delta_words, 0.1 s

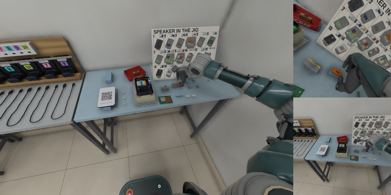R 200 461 512, -1 100 2, -11 -3 99, 17, tips 17 23 106, 17 67 108, 7 44 74, -10 40 66, -22 39 60. Base. Camera 496, 0 77 64, 100 0 0

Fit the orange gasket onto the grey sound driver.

R down 12 near 1 close 4t500502500i500499500m499500500r500500501l501500500
